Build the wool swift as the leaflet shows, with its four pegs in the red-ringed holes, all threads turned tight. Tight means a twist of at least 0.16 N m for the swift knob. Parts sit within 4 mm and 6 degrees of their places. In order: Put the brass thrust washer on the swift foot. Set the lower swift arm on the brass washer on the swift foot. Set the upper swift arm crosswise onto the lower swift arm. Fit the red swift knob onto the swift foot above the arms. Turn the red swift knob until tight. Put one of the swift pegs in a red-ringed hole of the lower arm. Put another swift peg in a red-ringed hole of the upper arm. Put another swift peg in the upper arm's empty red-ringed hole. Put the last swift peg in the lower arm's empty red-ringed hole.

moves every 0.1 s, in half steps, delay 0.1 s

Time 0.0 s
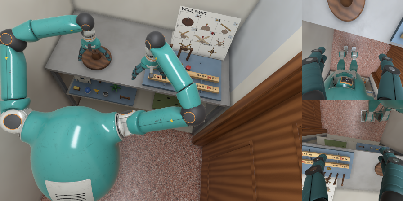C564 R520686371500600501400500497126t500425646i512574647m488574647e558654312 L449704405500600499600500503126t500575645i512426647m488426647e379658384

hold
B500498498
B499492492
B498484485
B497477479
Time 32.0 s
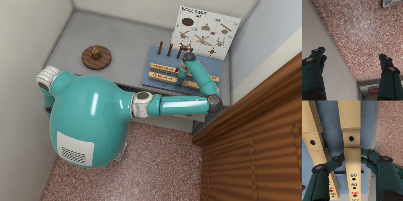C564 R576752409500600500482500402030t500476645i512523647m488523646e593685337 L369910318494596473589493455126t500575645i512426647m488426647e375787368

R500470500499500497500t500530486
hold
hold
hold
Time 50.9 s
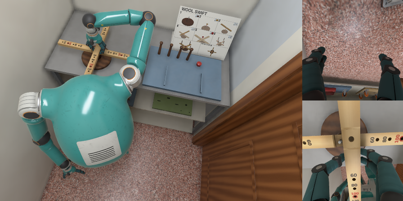C564 R443734446502600506598499482029t500476645i512523647m488523646e516678454 L395910273511596475598493516126t500575645i512426647m488426647e371787317

hold
R480500496502500501500
R459502495502502501500
R457504494503502499500e454496508
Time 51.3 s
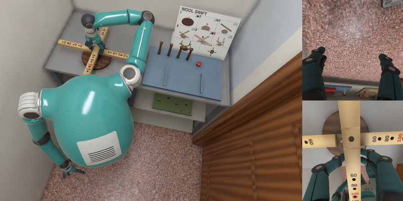C564 R440734445501600506598500482029t500476645i512523647m488523646e514678455 L395910273511596475598493516126t500575645i512426647m488426647e371787317

R469506496e464494503
R484506498
R494510500
R500514500
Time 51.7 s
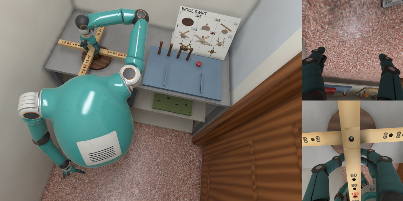C564 R434736445502600507598499481029t500476645i512523647m488523646e507678456 L395910273511596475598493516126t500575645i512426647m488426647e371787317

R501516498502500501500
R500520500
R500528500
R500532500
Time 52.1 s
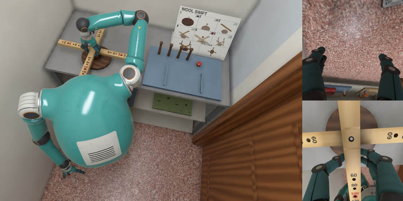C564 R435740445502600508598500481029t500476645i512523647m488523646e506680457 L395910273511596475598493516126t500575645i512426647m488426647e371787317

R500528500
R501516498500500500500
hold
R500498500
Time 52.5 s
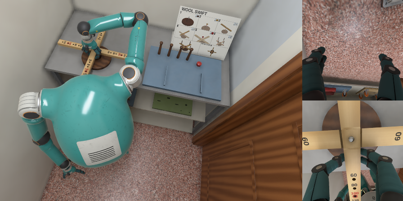C564 R435745445502600508598500481029t500476645i512523647m488523646e506683457 L395910273511596475598493516126t500575645i512426647m488426647e371787317

hold
R500500500t500523491i500479492m500482495
Rt500508498i500493498m500494499
Rt500499500i500501500m500501500
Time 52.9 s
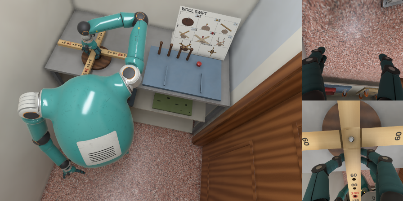C564 R435745445502600508598500481030t500476645i512523647m488523646e506683458 L395910273511596475598493516126t500575645i512426647m488426647e371787317

Rt500498500i500502500m500502500
Rt500497500i500503500m500503500
Rt500497500i500504500m500504500
Rt500488500i500512500m500512500
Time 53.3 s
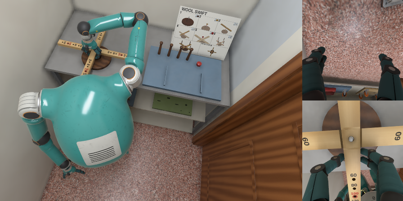C564 R435745445502600508598500481036t500473645i512526647m488526646e506683457 L395910273511596475598493516126t500575645i512426647m488426647e371787317

R500494500t500488500i500513500m500512500
R500486500
R500476500
R502464501m500502500
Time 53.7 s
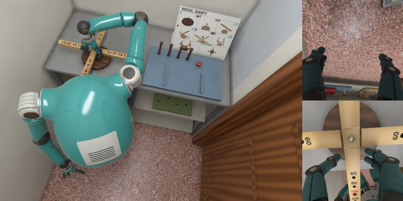C564 R435743445502600508598500481060t500461645i512538647m488537646e506682457 L395910273511596475598493516126t500575645i512426647m488426647e371787317

R508444501
R518430503e524460484
R548434504498498499500
R578444503498496499500
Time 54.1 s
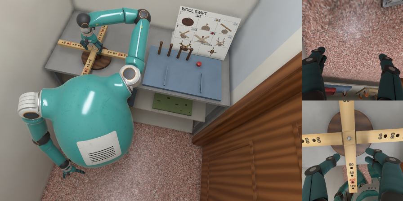C564 R438730445501600508598500481061t500460645i512539647m488538646e509676455 L395910273511596475598493516126t500575645i512426647m488426647e371787317

R595452503498496499500
R601456506500496500500
R601460506498496499500
R601462506498496499500
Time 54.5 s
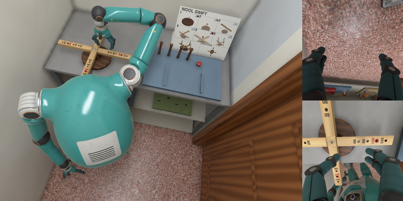C564 R459720446500600507599501484061t500460645i512539647m488539646e529674448 L395910273511596475598493516126t500575645i512426647m488426647e371787317

R603466506498494499500
R605472505
R607478506499496497500
R607482506499494497500
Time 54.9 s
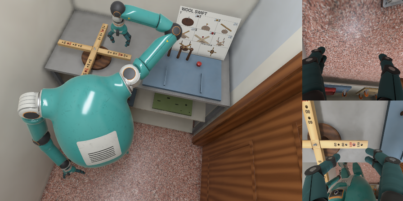C564 R482713447500600506599501488061t500460645i512539647m488539646e550676435 L395910273511596475598493516126t500575645i512426647m488426647e371787317

R607488506498496499500
R607492506498496499500
R610496505498496499500
R609498507500496500500e543526418
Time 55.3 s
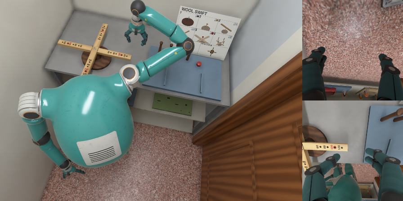C564 R506711448500600504600501491061t500460645i512539647m488539646e566680416 L395910273511596475598493516126t500575645i512426647m488426647e371787317

R609500507501494498500
R607500508499494497500
R607502506498496499500e517500425
R609502507498496499500e509484422
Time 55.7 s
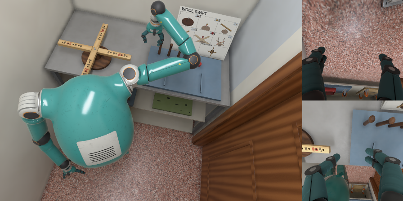C564 R530711449500600503600501495061t500460645i512539647m488539646e574685399 L395910273511596475598493516126t500575645i512426647m488426647e371787317

R610500505499496497500e501472427
R609502507501494498500e497476443
R609508507
R607516506501496498500
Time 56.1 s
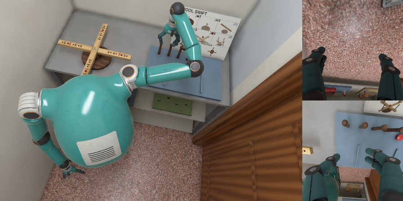C564 R555711450499600503600501498061t500460645i512539647m488539646e575680383 L395910273511596475598493516126t500575645i512426647m488426647e371787317

R605526507501494498500
R602536508498494499500e503510493
R600546507498496499500e503512497
R596554508501496498500e503510499
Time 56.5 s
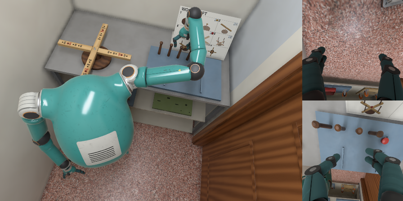C564 R580719452499600501600501502061t500460645i512539647m488539646e575682379 L395910273511596475598493516126t500575645i512426647m488426647e371787317

R590560506501494498500e503510503
R586566506e504512512
R586570506499496497500e503512520
R586568506499494497500e502512527
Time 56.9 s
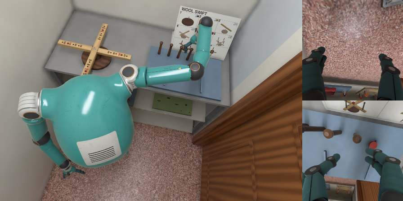C564 R598731452499600501600501505061t500460645i512539647m488539646e576683380 L395910273511596475598493516126t500575645i512426647m488426647e371787317

R577562507e502512533
R569556506500496500500e499512534
R552544505e499514530
R533528504501498498500e500508522
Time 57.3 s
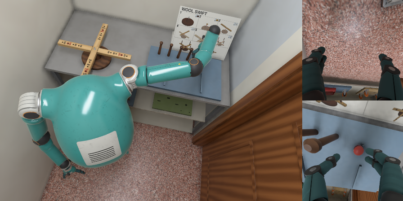C564 R614744453499600500600501508061t500460645i512539647m488539646e576686388 L395910273511596475598493516126t500575645i512426647m488426647e371787317

R516514502
hold
hold
hold
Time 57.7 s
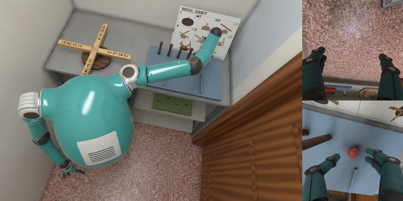C564 R618747453500600500600500509061t500460645i512539647m488539646e576687391 L395910273511596475598493516126t500575645i512426647m488426647e371787317

hold
R500518496t500505500i500495500m500495500
R500534489
R498538488t500505500i500495500m500495500
R498534493t500505500i500495500m500495500
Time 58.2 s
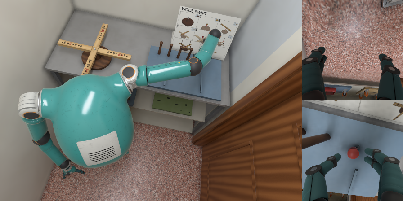C564 R618751452500600500600500509055t500463645i512536647m488536647e576688390 L395910273511596475598493516126t500575645i512426647m488426647e371787317

R499530497t500505500i500495500m500495500
R500524500t500505500i500494500m500495500
R500514500t500505500i500494500m500495500
Rt500505500i500499500m500495500
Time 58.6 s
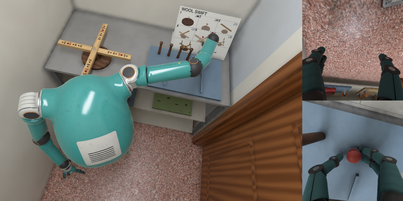C564 R618757451500600500600500509044t500469645i512531647m488530647e577689389 L395910273511596475598493516126t500575645i512426647m488426647e371787317

Rt500505500m500495500
Rt500505500i500500499m500495500
Rt500505500m500495500
Rt500505500m500495500
